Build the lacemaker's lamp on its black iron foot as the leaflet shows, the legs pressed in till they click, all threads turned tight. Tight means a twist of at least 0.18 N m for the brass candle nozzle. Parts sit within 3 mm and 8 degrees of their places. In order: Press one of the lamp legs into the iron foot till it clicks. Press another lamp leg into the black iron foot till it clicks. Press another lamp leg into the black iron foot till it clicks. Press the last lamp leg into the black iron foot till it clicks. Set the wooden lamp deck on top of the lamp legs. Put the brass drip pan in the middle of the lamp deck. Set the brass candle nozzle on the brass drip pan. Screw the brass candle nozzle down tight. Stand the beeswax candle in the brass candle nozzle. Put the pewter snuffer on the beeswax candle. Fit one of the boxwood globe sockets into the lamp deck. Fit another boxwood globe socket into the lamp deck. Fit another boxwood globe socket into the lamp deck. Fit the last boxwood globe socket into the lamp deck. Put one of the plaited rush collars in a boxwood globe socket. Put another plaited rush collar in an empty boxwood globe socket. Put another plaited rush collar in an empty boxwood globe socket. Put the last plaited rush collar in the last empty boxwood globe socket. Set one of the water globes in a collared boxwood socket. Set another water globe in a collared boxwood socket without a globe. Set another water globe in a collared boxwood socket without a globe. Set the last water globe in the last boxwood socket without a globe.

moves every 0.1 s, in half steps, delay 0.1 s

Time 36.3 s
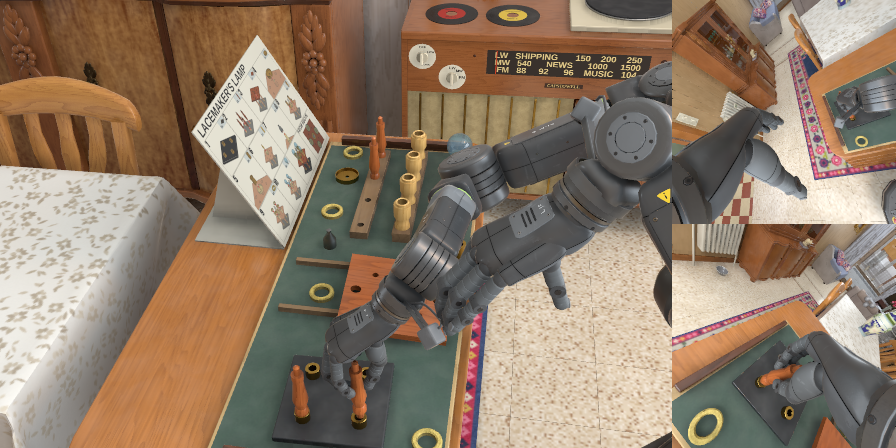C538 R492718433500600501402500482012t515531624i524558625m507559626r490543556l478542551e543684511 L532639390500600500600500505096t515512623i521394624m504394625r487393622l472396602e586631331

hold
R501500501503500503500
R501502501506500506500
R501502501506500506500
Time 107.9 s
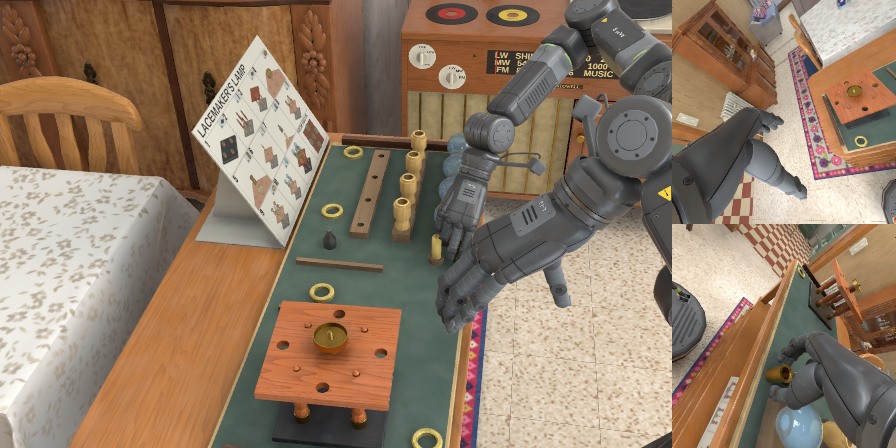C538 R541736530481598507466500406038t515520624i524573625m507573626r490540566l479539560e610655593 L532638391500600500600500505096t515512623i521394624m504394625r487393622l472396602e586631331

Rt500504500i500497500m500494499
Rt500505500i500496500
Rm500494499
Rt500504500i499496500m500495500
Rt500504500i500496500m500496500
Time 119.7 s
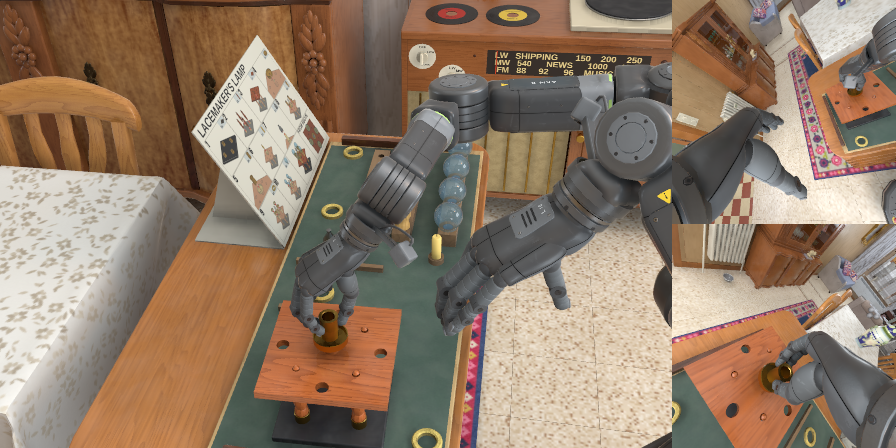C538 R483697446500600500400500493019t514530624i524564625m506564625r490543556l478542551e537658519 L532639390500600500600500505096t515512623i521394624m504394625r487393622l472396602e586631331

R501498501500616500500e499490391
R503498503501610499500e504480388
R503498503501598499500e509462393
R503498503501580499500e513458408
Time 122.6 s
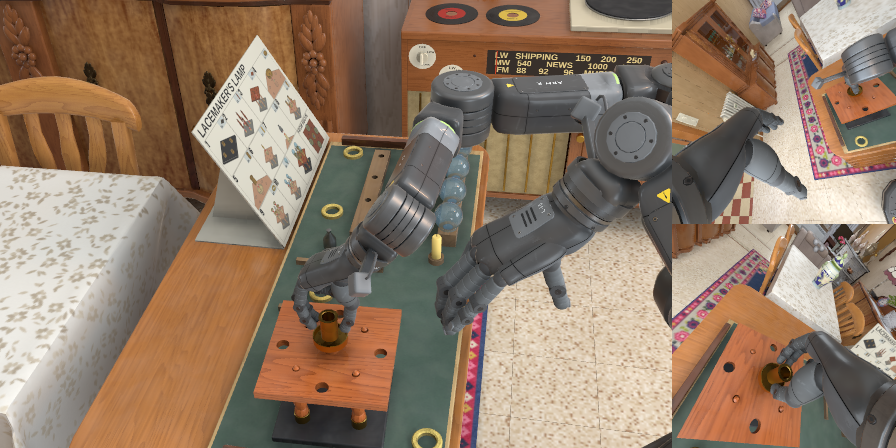C538 R483697446500600501401500517032t515523625i524570625m507570626r490540566l478539559e537650518 L532639390500600500600500505096t515512623i521394624m504394625r487393622l472396602e586631331

R501498501497388500500e511516579
R501496501499392501500e511510559
R501498501499398501500
R500496503497404500500e504516518
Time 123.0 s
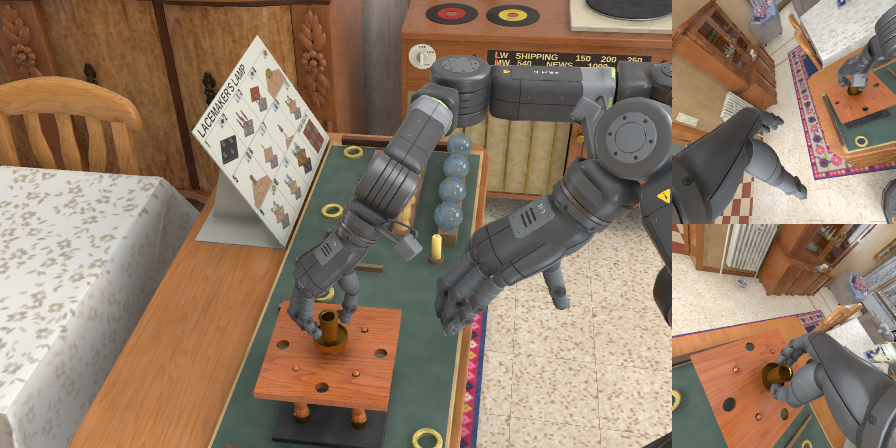C538 R483697446500600501416501445032t515523625i524570625m507570626r490540566l479539560e539652531 L532639390500600500600500505096t515512623i521394624m504394625r487393622l472396602e586631331

R500500503499408499500
R499496501497408500500
R501498501497408500500
R500498503497408500500
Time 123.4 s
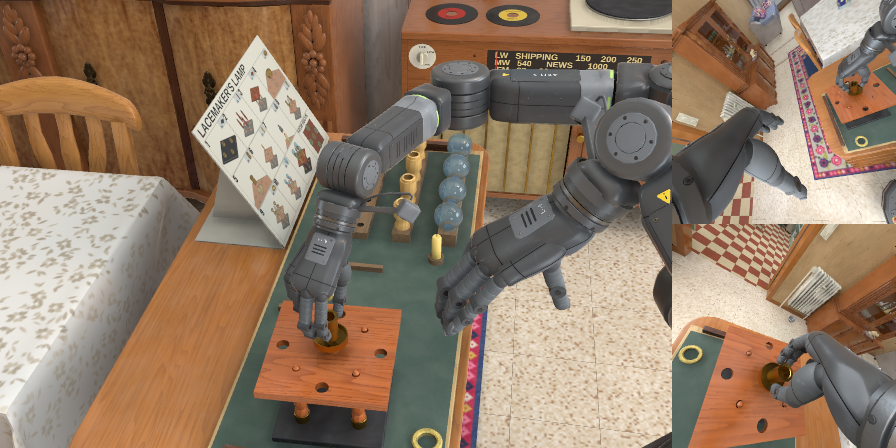C538 R483697446500600500464500407032t515523625i524570625m507570626r490540566l479539560e538657527 L532639390500600500600500505096t515512623i521394624m504394625r487393622l472396602e586631331

R504498501500412500500
R503498500500428500500
R504498501500448500500
R503498503500472500500
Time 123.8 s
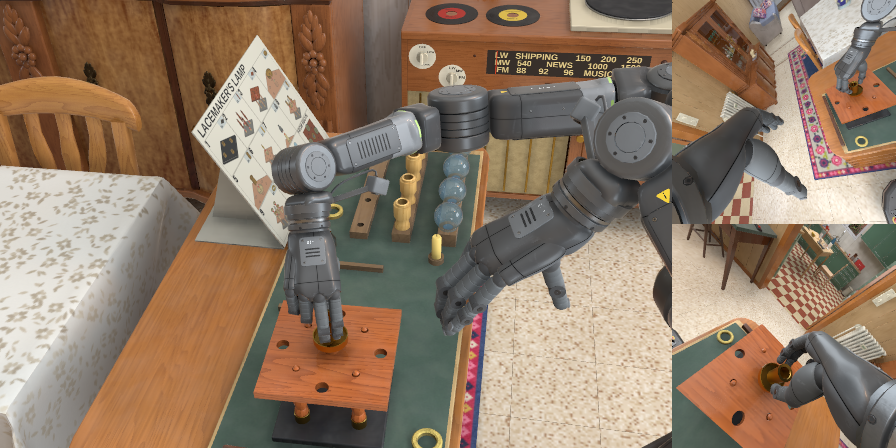C538 R483697446500600500517500401032t515523625i524570625m507570626r490540566l479539560e537658513 L532639390500600500600500505096t515512623i521394624m504394625r487393622l472396602e586631331

hold
hold
hold
Rt500502500i500499500m500498500
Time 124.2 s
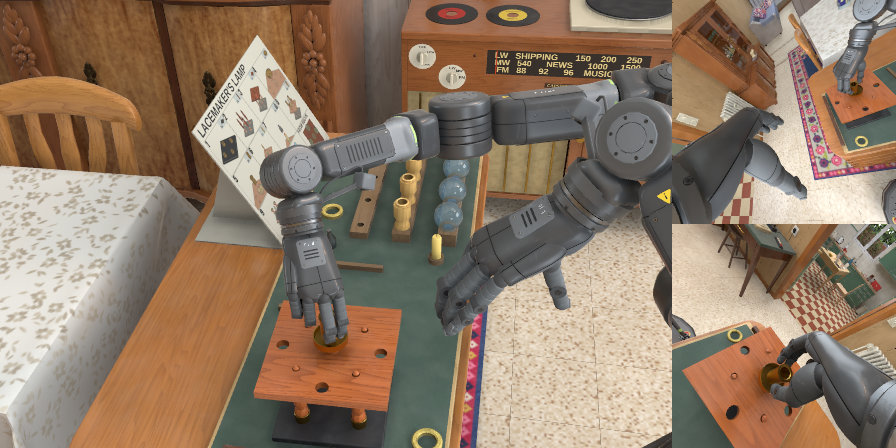C538 R483697446501600500525500403032t515523625i524570625m507570626r490540566l479539560e537657511 L532639390500600500600500505096t515512623i521394624m504394625r487393622l472396602e586631331

Rt500506500i500495500m500494500
hold
Rt500506500i500495500m500494500
Rt500501500i500495500m500494500
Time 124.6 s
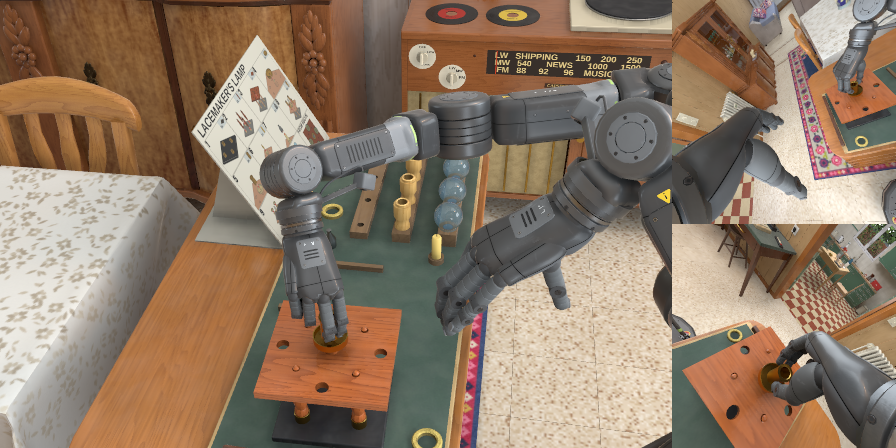C538 R483697446500600500525500403024t515527625i524566625m507565626r490540566l479539560e537657511 L532639390500600500600500505096t515512623i521394624m504394625r487393622l472396602e586631331

Ri500495500m500499499
Rt501505499i499499500m499497499
Rt501513497i499498499m499495498r500500498l500500499
Rt502517495i499496498m499493497r500500497l500500497
Rt501515496i499495498m500493497
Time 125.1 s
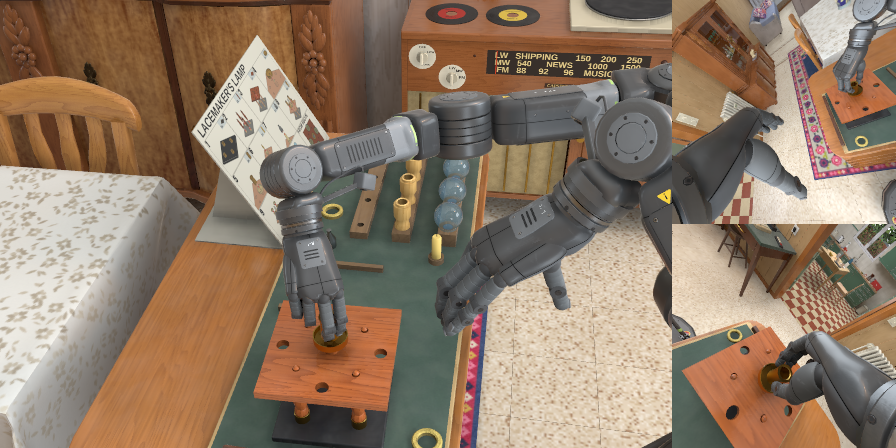C538 R483697446500600500525500403021t515528625i524564626m506564626r490540565l479539559e537657511 L532639390500600500600500505096t515512623i521394624m504394625r487393622l472396602e586631331

Ri499494498m500492497r500500497l501500497
Ri499493498r500500497l501501498
Rr500500497l501501498
R503498503499512501500t501514496r500500497l500500498
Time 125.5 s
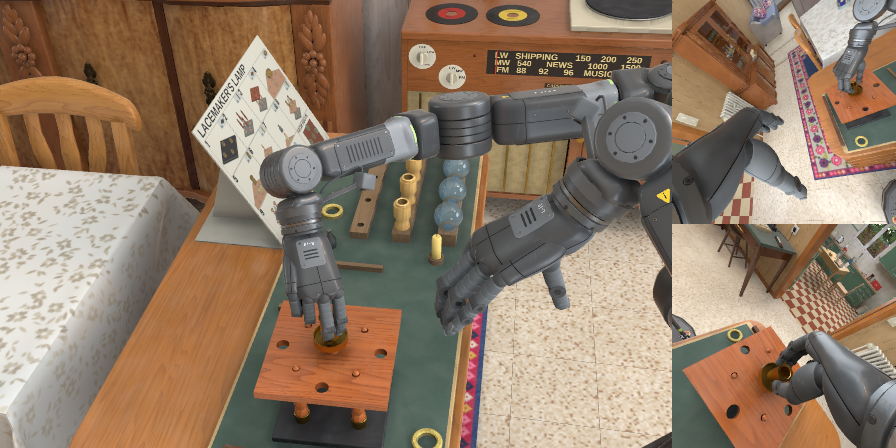C538 R483697446500600500525500403020t515529625i524564625m506564626r490540562l479540555e537657511 L532639390500600500600500505096t515512623i521394624m504394625r487393622l472396602e586631331

R503498503499530501500t501515496m500492497r500500497l500500498e500504545
R503498503500556500500m500492497l500500498
R503498503500576500500t501516496r500501498l500501498
R503498503500588500500
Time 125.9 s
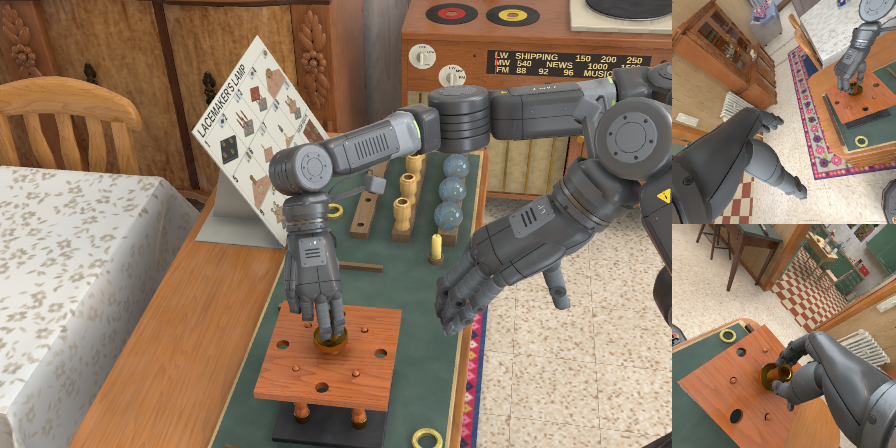C538 R483697446500600500500500400020t515529625i524564625m507564626r491540559l479540553e538658522 L532639390500600500600500505096t515512623i521394624m504394625r487393622l472396602e586631331

R503498503500590500500t502517495i499493498m499491496r499501498l500501499e510474561
R501498501500592500500t502518495i498492498m499490496r499501499l500501499
R501498501500592500500t502518494e506472523
R501498501499594501500r500502499
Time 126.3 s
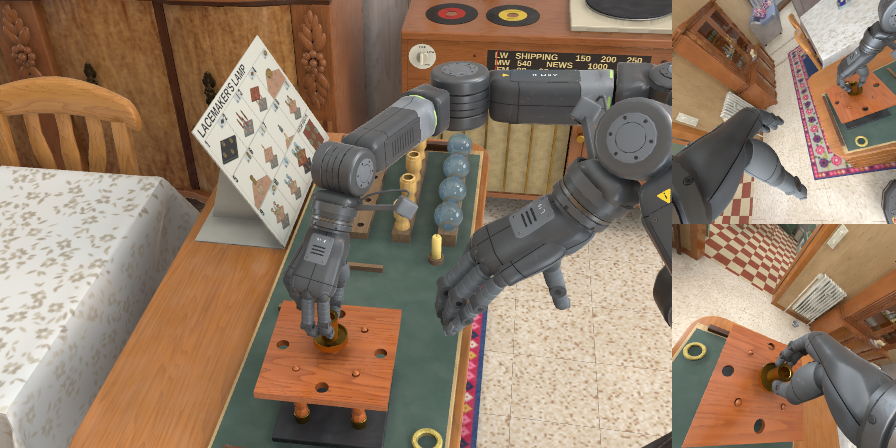C538 R483697446500600501443501418020t515529625i524564625m506564626r490541557l478542551e539653531 L532639390500600500600500505096t515512623i521394624m504394625r487393622l472396602e586631331

R501498501500598500500
R501498501500604500500
R501498501500610500500
R501498501500614500500
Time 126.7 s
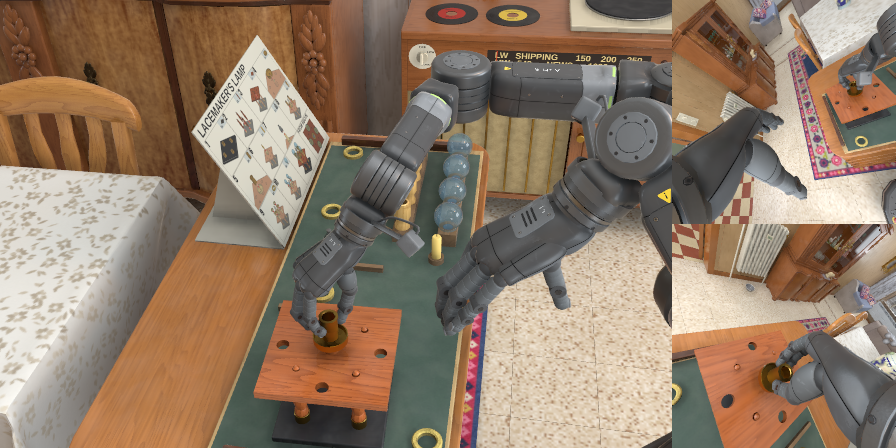C538 R483697446500600500404500471020t515529624i524564625m506564626r490543556l478542551e538649525 L532639390500600500600500505096t515512623i521394624m504394625r487393622l472396602e586631331

R501498501500616500500e492488398
R501498501500616500500
R501496501500612500500
R503498503500602500500
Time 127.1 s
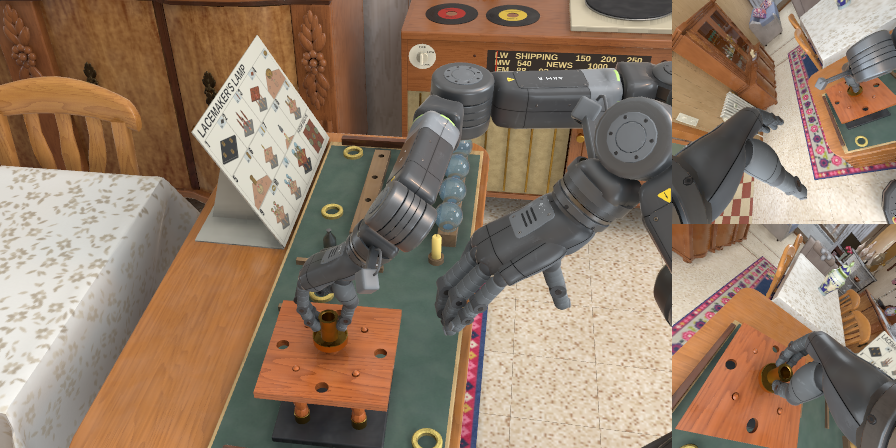C538 R483697446500600500411500545020t515529624i523564625m506564626r490543556l478542551e537648505 L532639390500600500600500505096t515512623i521394624m504394625r487393622l472396602e586631331

R503498503501586499500
R504498501501564499500
R506498503501542499500
hold
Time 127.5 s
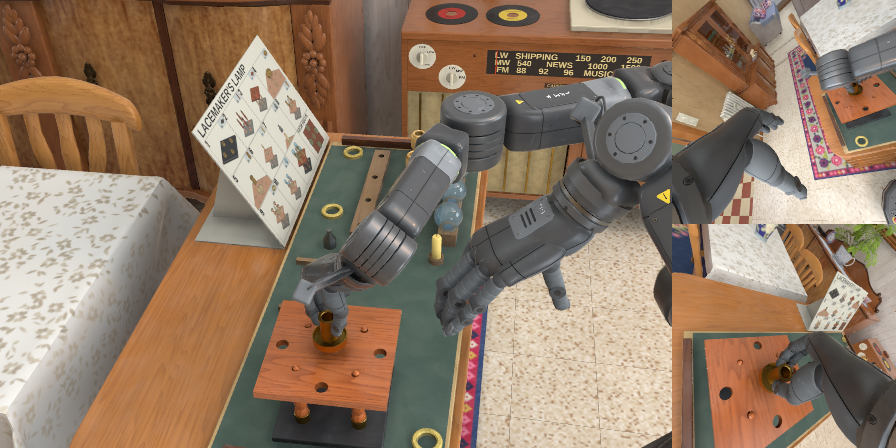C538 R483697446500600500446500584020t515529624i523564625m506564626r490543556l478542551e540650490 L532639390500600500600500505096t515512623i521394624m504394625r487393622l472396602e586631331

Rt500518495i499491497
hold
hold
Rt500513497i499494499m500493498
Rt500504499i500498499m500498499
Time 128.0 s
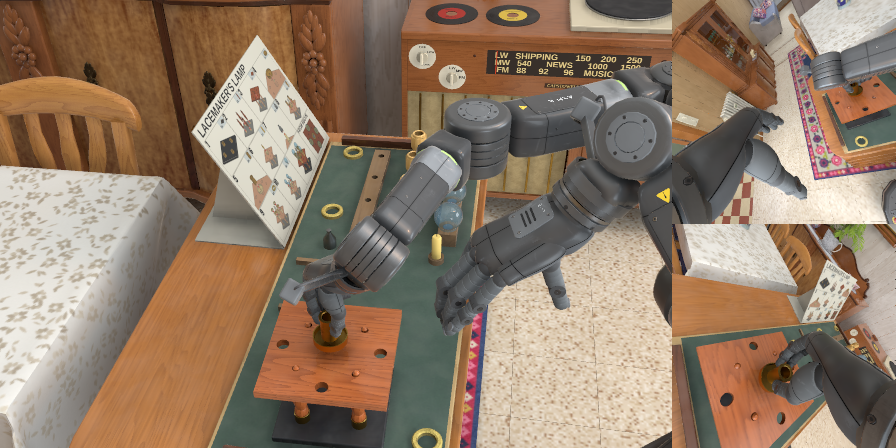C538 R483697446500600501450499587022t515528625i524565625m506565626r490543556l478542551e540650489 L532639390500600500600500505096t515512623i521394624m504394625r487393622l472396602e586631331

Rt500499500i500501500m500501500
R503498503t500498500i500501500m500501500
Rt500498500i499502500m500502500
Rt500498500i499502500m500502500
Rt500496500i500505500m500505500r500499502l500499501
Ri500504500r500499504l501498503
Rr500499503l500499503
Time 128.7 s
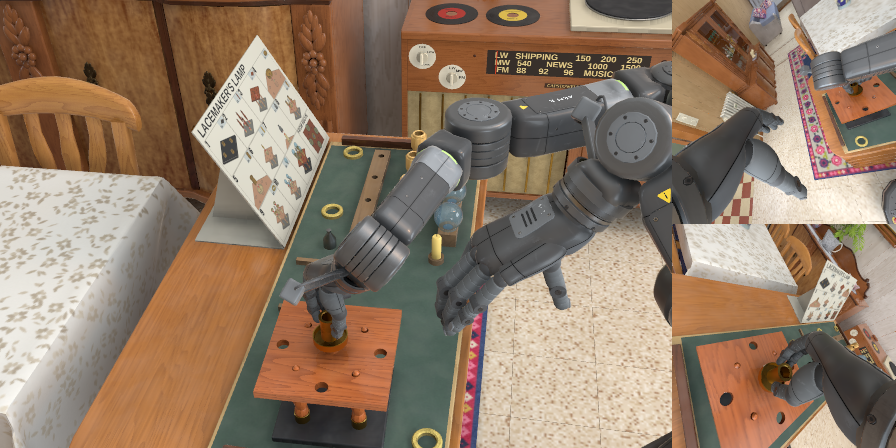C538 R483698446500600501450500587029t515525625i524569626m506569626r490542557l478541552e540650489 L532639390500600500600500505096t515512623i521394624m504394625r487393622l472396602e586631331

Rr500499506l500499505
R501498501499496501500m500500499l500499504
R501496501499482501500r500499505l500500503e494490520
R501496504500462500500r500500502l500500502
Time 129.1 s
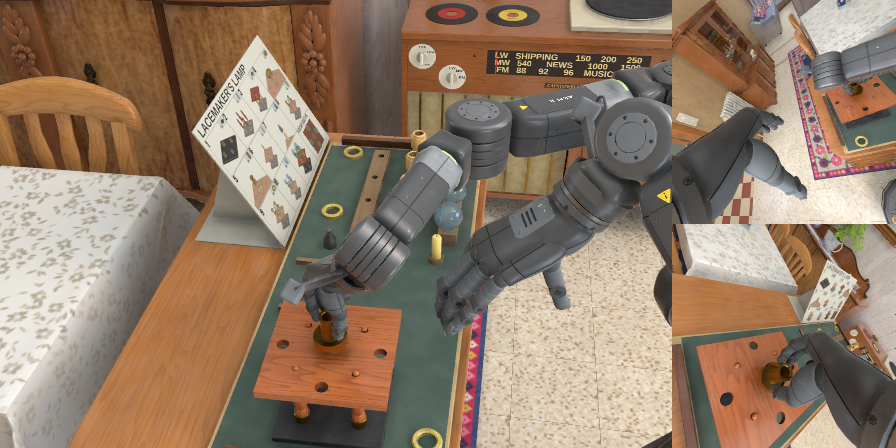C538 R483698445500600500449500586032t515523625i524571625m506570625r490541563l478539557e539650491 L532639390500600500600500505096t515512623i521394624m504394625r487393622l472396602e586631331

R501496504500438500500r500500502
R501498504499418499500
R503498503499402499500l501500501e490490600
R503498503499392499500 Le506498497
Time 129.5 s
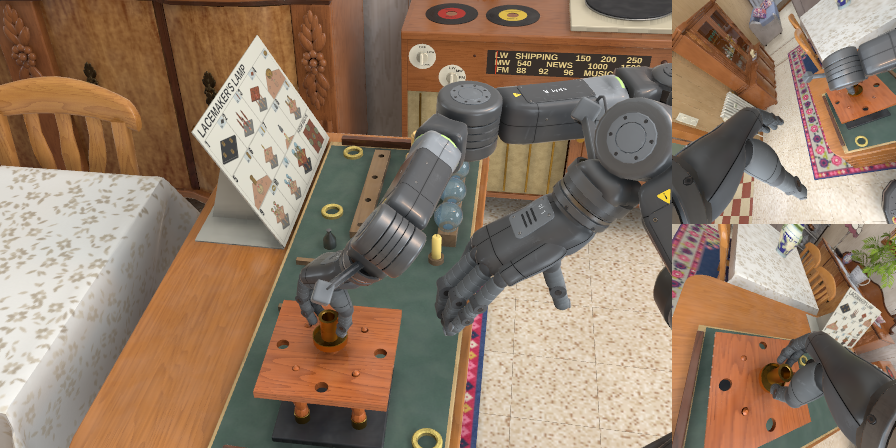C538 R483698446500600500417500555033t515523625i524571625m506570625r490540566l478540559e537648507 L532639390500600500600500505096t515512623i521394624m504394625r487393622l472396602e586631331

R503496503500386500500
R503496503497386500500l500499501
R504500501497388500500
R501500501497390500500e510520564
